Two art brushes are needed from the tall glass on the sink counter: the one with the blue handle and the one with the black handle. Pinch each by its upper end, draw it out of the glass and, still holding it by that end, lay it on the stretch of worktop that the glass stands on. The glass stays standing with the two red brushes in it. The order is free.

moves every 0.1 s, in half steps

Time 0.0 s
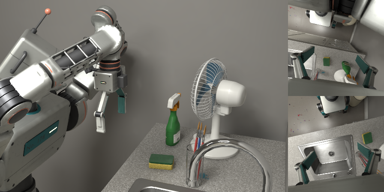C522 R475627510500600500534500594144e416589456 L461623596500600500533500594144e464602669

R500500500500500500460
R504502501504504501460
R510504502508510502460
R520508504518522502460
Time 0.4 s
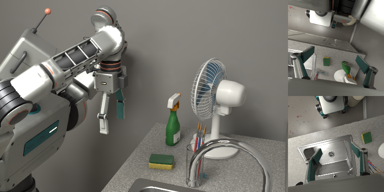C522 R476628510500600503537498593104e416589456 L461623596500600500534500594144e464602669

R529512506526532501460
R537516508534544503460
R545520507540550504460
R549520508544554505469
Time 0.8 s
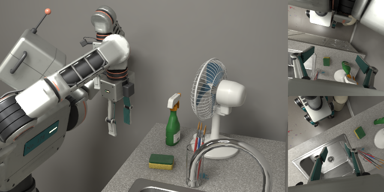C522 R482630511501598522559482579060e421596449 L461623596500600500534500594144e464602669

R553520509546556503500
R553520509546558503500
R553520511546558503500
R551520510548558504500
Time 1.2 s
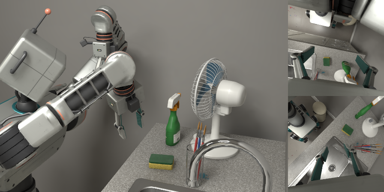C522 R491634513510589545581466548060e424609437 L461623596500600500534500594144e464602669

R553520509548558504500
R554520507548558504500
R554520507546558503500
R553520509546558503500
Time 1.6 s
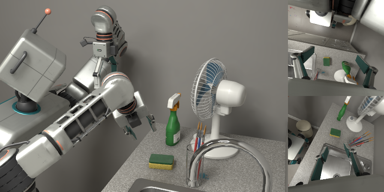C522 R501637514527574561591460508060e424622426 L461623596500600500534500594144e464602669

R553518509546558503500
R554518507548558504500
R554518505548556504500e483552462
R554520505548558504500e484540470
